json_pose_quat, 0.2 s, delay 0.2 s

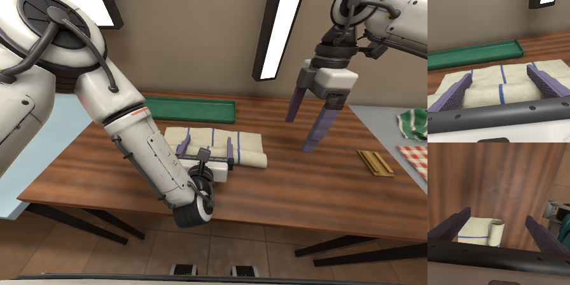R 450 -226 132, -15 1 -99, -99 6 15, 128. L 490 26 46, 96 -7 -28, -7 -100 0, 128. Base. Head 1 48. Camera 148 1 416, 67 1 -74, 2 -100 0
{"right": {"position": [0.450, -0.226, 0.132], "rotation": [0.049, 0.683, -0.727, -0.054], "gripper": 0.128}, "left": {"position": [0.490, 0.026, 0.046], "rotation": [0.020, 0.801, -0.028, 0.598], "gripper": 0.128}, "base": [0.000, 0.000, 0.000], "head": [0.020, 0.839]}

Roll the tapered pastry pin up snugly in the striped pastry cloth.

{"right": {"position": [0.451, -0.226, 0.131], "rotation": [0.050, 0.683, -0.727, -0.054]}, "left": {"position": [0.565, 0.022, 0.031], "rotation": [0.022, 0.803, -0.028, 0.595]}}
